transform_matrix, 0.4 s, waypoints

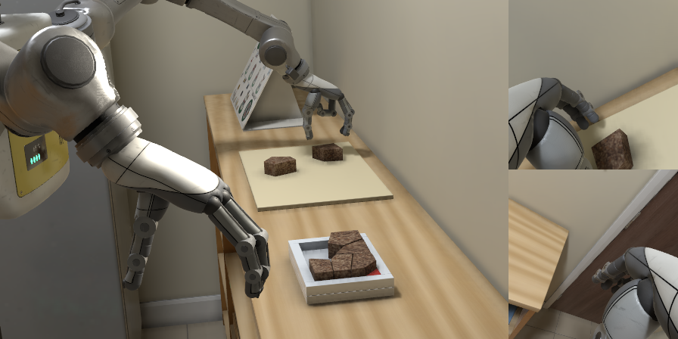R 472 -480 1090, 0 0 -100, 100 0 0, 104, tips 9 -10 133, 25 112 135, 7 113 135, -11 113 131. L 537 661 927, 0 0 -100, -91 -42 0, 69, tips 12 -8 134, 26 -94 135, 7 -94 135, -11 -43 71. Base. Camera 654 -1204 1427, -15 94 -30, 99 14 -6
right matrix: 0.001 1.000 -0.002 0.472 1.000 -0.001 0.001 -0.480 0.001 -0.002 -1.000 1.090; gripper: 0.104; thumb: 0.009 -0.010 0.133; index: 0.025 0.112 0.135; middle: 0.007 0.113 0.135; ring: -0.011 0.113 0.131
left matrix: 0.422 -0.906 0.003 0.537 -0.906 -0.422 0.000 0.661 0.001 -0.003 -1.000 0.927; gripper: 0.069; thumb: 0.012 -0.008 0.134; index: 0.026 -0.094 0.135; middle: 0.007 -0.094 0.135; ring: -0.011 -0.043 0.071
base: 0.000 0.000 0.000

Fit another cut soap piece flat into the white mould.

right matrix: 0.001 1.000 -0.001 0.472 1.000 -0.001 0.001 -0.479 0.001 -0.001 -1.000 1.090
left matrix: 0.422 -0.906 0.003 0.537 -0.906 -0.422 0.000 0.661 0.001 -0.003 -1.000 0.900; gripper: 0.058; thumb: 0.013 -0.013 0.134; index: 0.026 -0.087 0.135; middle: 0.007 -0.087 0.135; ring: -0.011 -0.043 0.070
